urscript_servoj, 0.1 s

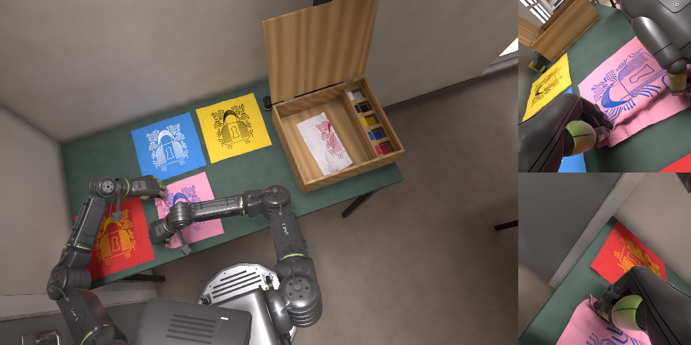R joints 59 11 -84 94 66 -55 -11, 365 132 15, 1 1 -100, 0 100 1, 0, tips 15 49 123, 23 53 127, 5 45 125, -13 47 121, -28 49 109. L joints 59 32 -63 69 96 -72 -66, 529 133 25, 0 0 -100, 2 100 0, 0, tips 15 -58 121, 22 -66 126, 3 -62 124, -13 -59 121, -27 -60 109. Torso joints 414. Base. Camera 100 -162 1194, 32 -8 -95, -33 -94 -3
servoj([1.0375, 0.1952, -1.4696, 1.6466, 1.1504, -0.9519, -0.1940]) # right
rq_move(255) # right
set_thumb([0.015, 0.049, 0.123]) # right
set_index([0.023, 0.053, 0.127]) # right
set_middle([0.005, 0.045, 0.125]) # right
set_ring([-0.013, 0.047, 0.121]) # right
set_little([-0.028, 0.049, 0.109]) # right
servoj([1.0313, 0.5542, -1.0964, 1.1965, 1.6749, -1.2557, -1.1575]) # left
rq_move(255) # left
set_thumb([0.015, -0.058, 0.121]) # left
set_index([0.022, -0.066, 0.126]) # left
set_middle([0.003, -0.062, 0.124]) # left
set_ring([-0.013, -0.059, 0.121]) # left
set_little([-0.027, -0.060, 0.109]) # left
set_torso([0.414])
set_base([0.000, 0.000, 0.0000])

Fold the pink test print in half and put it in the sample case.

servoj([1.0463, 0.2045, -1.4660, 1.6653, 1.1669, -0.9692, -0.1928]) # right
set_thumb([0.020, 0.080, 0.106]) # right
set_index([0.019, 0.029, 0.115]) # right
set_middle([0.005, 0.037, 0.119]) # right
set_ring([-0.013, 0.048, 0.121]) # right
set_little([-0.027, 0.050, 0.109]) # right
servoj([1.0362, 0.5533, -1.0955, 1.2035, 1.6735, -1.2586, -1.1476]) # left
set_thumb([0.019, -0.082, 0.107]) # left
set_index([0.020, -0.045, 0.119]) # left
set_middle([0.005, -0.055, 0.122]) # left
set_little([-0.027, -0.061, 0.109]) # left
